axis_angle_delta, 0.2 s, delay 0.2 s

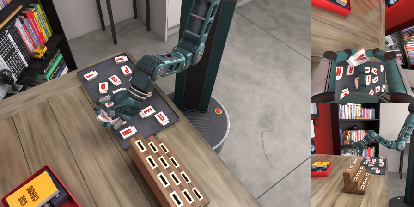R 485 -340 918, 5 -77 -63, -90 -31 31, 34, tips 0 -27 152, 16 9 149, -26 15 151. Base. Camera 920 -97 1587, -60 -9 -79, -13 99 -1

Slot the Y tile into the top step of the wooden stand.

position: 10.9 5.4 3.3; rotation: -0.69 -0.07 0.72 20.7; gripper: 1.9; thumb: -0.1 2.6 -1.3; index: -1.9 -0.9 -1.1; middle: 3.1 -2.2 -2.0
base: 0.0 0.0 0.0
